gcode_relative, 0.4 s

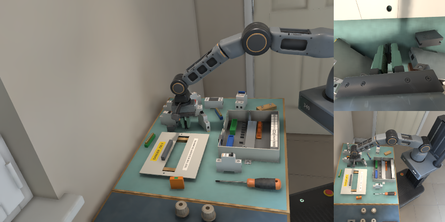R 602 -264 26, 0 0 -100, 93 -36 0, 12. Base. Camera 798 799 703, -10 -87 -49, -97 20 -16

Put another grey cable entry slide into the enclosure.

G91 G1 X-0.8 Y0.2 Z32.9 A0.0 B0.0 C0.0 S8.4
